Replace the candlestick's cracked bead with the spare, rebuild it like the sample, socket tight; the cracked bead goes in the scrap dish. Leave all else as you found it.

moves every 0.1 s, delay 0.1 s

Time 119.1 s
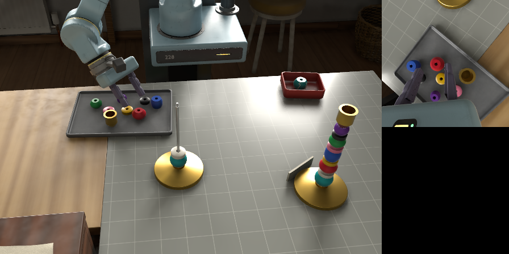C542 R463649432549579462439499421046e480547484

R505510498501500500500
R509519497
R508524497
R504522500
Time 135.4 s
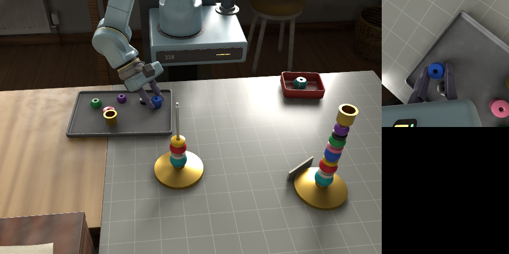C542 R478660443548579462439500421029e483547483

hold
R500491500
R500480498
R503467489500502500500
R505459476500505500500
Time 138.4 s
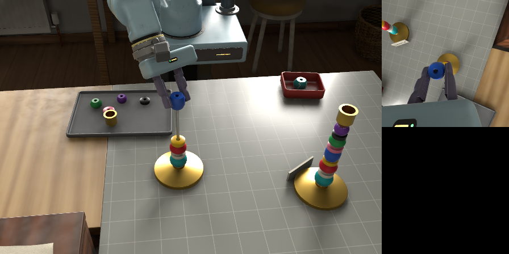C542 R492616388533579448416500446029e507546484

R499538500
R499537500
R499530500
R499518500
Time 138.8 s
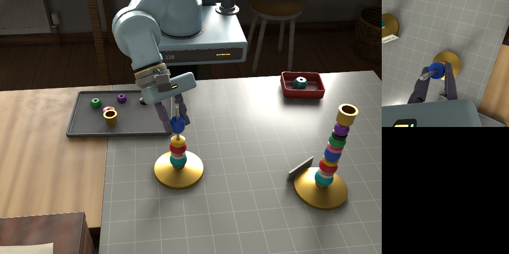C542 R492632388533579448416500446029e506552479

R499509500500500500511
hold
hold
hold
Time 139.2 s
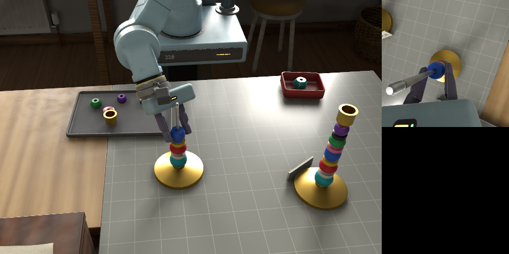C542 R492637388533579448416500446039e505554477

hold
hold
R496493504
R490485509
R481483520500498500500
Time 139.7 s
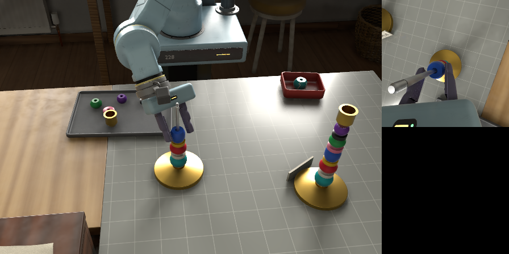C542 R491636388533579448416500446040e505553477

R474487529500496500500
R466500536500494500500
R459513540500492500500
R456520541501490500500
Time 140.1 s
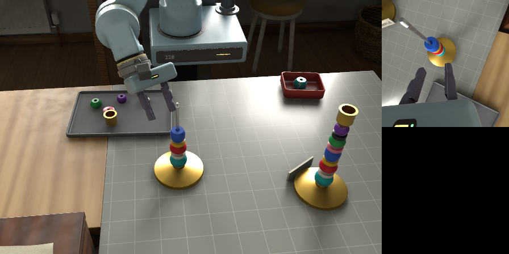C542 R481632400536578449419499442040e498546483

R456520542500490500500e467501501
R458520541500490500500e467503500
R457521541501490500500
R458520540501490500500
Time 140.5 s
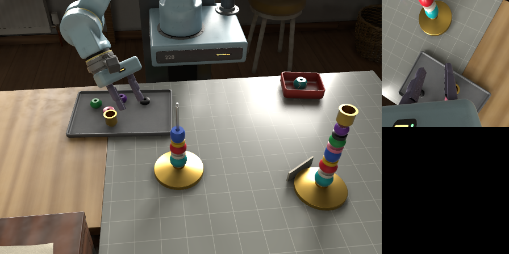C542 R462641419542579455428499431040e483546485

R461518538500491500500
R471513529500493500500
R480509519500496500500
R491505508
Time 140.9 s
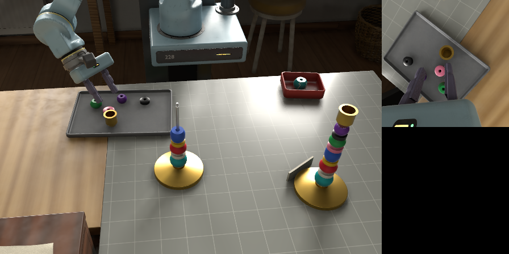C542 R446648435548579461438499422040e468548486

hold
hold
hold
R505509497501499500500
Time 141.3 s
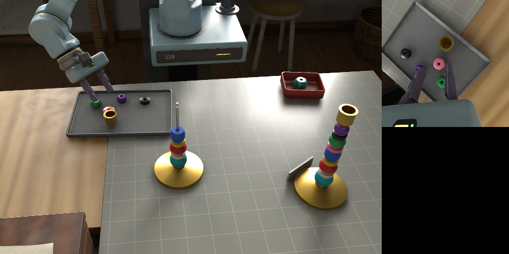C542 R444649437549579462439499421040e466549486

R509519495
R508524496
R504522500
R501515501
